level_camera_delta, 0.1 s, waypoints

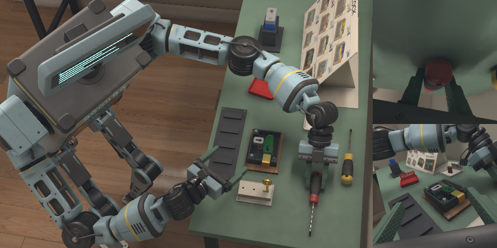R -3 1414 887, 69 14 71, 72 0 -69, 100. L 246 1496 846, -10 77 -63, 97 -7 -23, 33. Base. Camera 2355, -7 81 59, 100 9 0

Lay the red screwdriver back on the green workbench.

R500500500500501500500 L500500500500501499514 B500500500
